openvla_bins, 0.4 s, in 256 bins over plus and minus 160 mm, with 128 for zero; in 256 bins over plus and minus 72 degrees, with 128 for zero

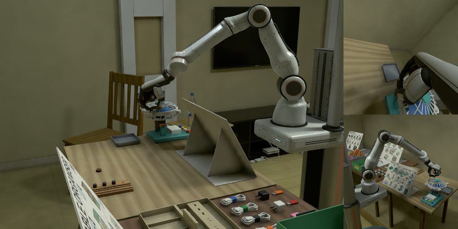R -110 -19 1812, -6 96 28, -92 -16 35, 1, tips 26 50 154, 26 80 157, 9 64 89, -14 61 80, -31 60 73. Base. Camera 631, -1 -97 -26

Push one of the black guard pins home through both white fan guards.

128 122 126 128 128 128 0 128 128 128 128 128 128 128 128 128 128 128 128 128 128 128 128 128 128
